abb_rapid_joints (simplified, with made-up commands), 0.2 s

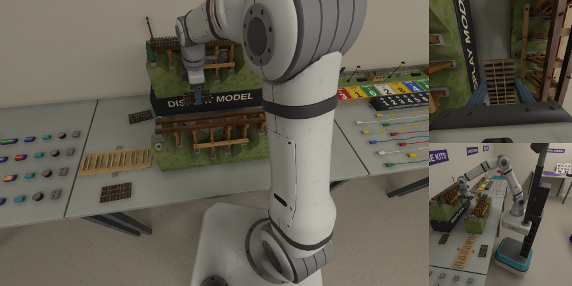R joints -36 24 96 1 60 105, 494 316 203, 0 1 -100, -94 -35 0, 58. Torso joints 503. Base. Head 10 57. Camera -7 162 672, 54 10 -84, 17 -98 0
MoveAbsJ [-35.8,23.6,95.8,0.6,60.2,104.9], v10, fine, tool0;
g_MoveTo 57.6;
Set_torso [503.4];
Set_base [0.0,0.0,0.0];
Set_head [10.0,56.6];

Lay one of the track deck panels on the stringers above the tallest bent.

MoveAbsJ [-36.6,18.5,97.5,0.1,63.8,106.4], v300, fine, tool0;
g_MoveTo 47.7;
Set_base [0.1,0.0,0.0];
